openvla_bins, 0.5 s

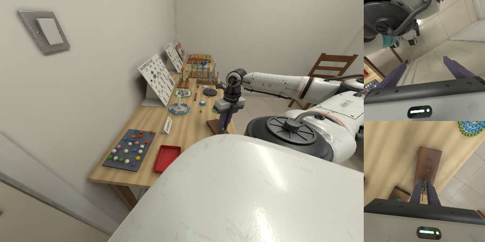R 211 35 641, 0 78 63, 95 -20 25, 17. L -251 326 -81, 0 77 64, -50 55 -67, 128. Base. Head -60 39. Camera 490, 0 -77 -64

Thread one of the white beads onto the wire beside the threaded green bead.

128 138 137 129 128 128 64 128 128 128 128 128 128 255 128 128 128 128 128
